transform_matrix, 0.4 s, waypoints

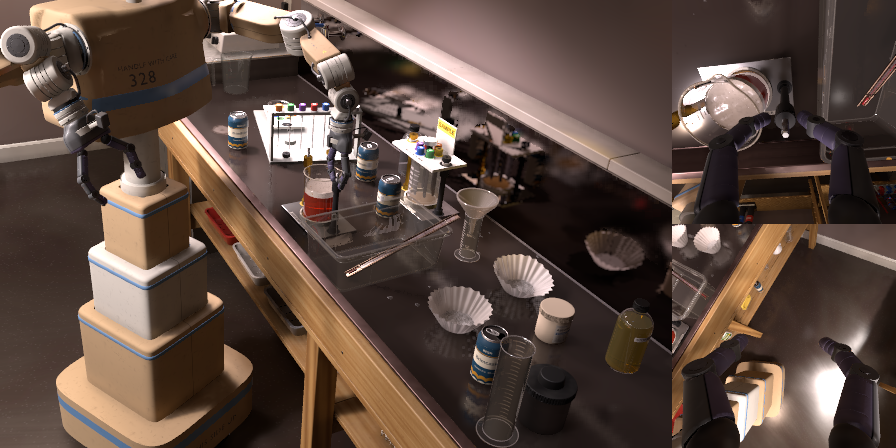R 415 -420 371, 54 17 -82, 3 -98 -18, 84, tips 0 -51 146, 0 50 146. L 511 219 169, 0 0 -100, 86 -51 0, 30, tips 0 24 146, 0 -23 146. Base. Camera 1450 -1269 1059, -46 73 -50, 82 56 7
right matrix: 0.840 0.026 0.542 0.415 -0.078 -0.982 0.169 -0.420 0.537 -0.185 -0.823 0.371; gripper: 0.084; thumb: 0.000 -0.051 0.146; index: 0.000 0.050 0.146
left matrix: 0.506 0.863 0.001 0.511 0.863 -0.506 -0.001 0.219 -0.001 0.001 -1.000 0.169; gripper: 0.030; thumb: 0.000 0.024 0.146; index: 0.000 -0.023 0.146
base: 0.000 0.000 0.000

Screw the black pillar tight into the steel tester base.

right matrix: 0.840 0.026 0.542 0.415 -0.078 -0.983 0.169 -0.420 0.537 -0.184 -0.823 0.371
left matrix: -0.291 0.957 0.000 0.511 0.957 0.291 0.001 0.220 0.001 0.000 -1.000 0.170; thumb: 0.000 0.023 0.146
